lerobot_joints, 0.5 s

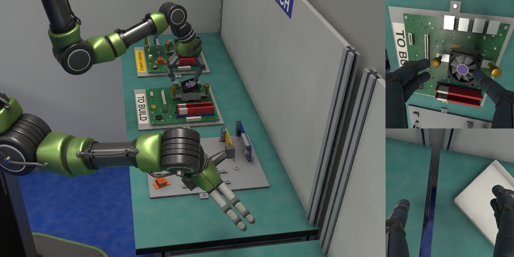R joints -3 22 82 38 -92 50, 698 -105 166, 59 13 -79, 52 -81 26, 126, tips 0 -75 146, 12 74 147, -12 74 147. L joints 47 4 103 11 -76 158, 390 535 100, -13 -5 -99, 89 43 -14, 68, tips 0 46 146, 12 -39 146, -12 -39 147. Torso joints 712. Base. Camera 806 -868 920, -21 79 -58, 96 27 2
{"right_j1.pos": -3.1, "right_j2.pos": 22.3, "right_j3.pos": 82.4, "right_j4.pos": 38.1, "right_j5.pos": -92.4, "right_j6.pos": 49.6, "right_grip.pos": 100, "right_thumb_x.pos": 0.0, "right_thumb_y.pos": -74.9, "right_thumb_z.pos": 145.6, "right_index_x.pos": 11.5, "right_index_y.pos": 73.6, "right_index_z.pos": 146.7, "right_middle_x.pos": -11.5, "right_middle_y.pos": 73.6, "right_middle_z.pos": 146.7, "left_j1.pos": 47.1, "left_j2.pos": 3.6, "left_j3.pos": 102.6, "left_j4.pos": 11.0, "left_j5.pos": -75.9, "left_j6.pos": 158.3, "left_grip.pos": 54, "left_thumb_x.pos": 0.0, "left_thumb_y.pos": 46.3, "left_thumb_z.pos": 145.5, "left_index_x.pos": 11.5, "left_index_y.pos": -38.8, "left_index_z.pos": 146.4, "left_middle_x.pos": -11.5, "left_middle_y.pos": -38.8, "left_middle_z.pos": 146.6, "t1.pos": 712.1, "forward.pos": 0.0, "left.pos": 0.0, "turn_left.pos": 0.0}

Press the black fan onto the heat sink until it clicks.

{"right_j1.pos": -3.1, "right_j2.pos": 22.1, "right_j3.pos": 82.8, "right_j4.pos": 38.1, "right_j5.pos": -92.6, "right_j6.pos": 49.7, "right_grip.pos": 100, "right_thumb_x.pos": 0.0, "right_thumb_y.pos": -74.8, "right_thumb_z.pos": 145.6, "right_index_x.pos": 11.5, "right_index_y.pos": 73.6, "right_index_z.pos": 146.8, "right_middle_x.pos": -11.5, "right_middle_y.pos": 73.6, "right_middle_z.pos": 146.8, "left_j1.pos": 47.2, "left_j2.pos": 3.1, "left_j3.pos": 101.4, "left_j4.pos": 10.4, "left_j5.pos": -77.3, "left_j6.pos": 158.2, "left_grip.pos": 43, "left_thumb_x.pos": 0.0, "left_thumb_y.pos": 12.2, "left_thumb_z.pos": 139.5, "left_index_x.pos": 11.5, "left_index_y.pos": -38.9, "left_index_z.pos": 146.4, "left_middle_x.pos": -11.5, "left_middle_y.pos": -38.3, "left_middle_z.pos": 146.6, "t1.pos": 711.5, "forward.pos": -0.1, "left.pos": 0.0, "turn_left.pos": 0.0}
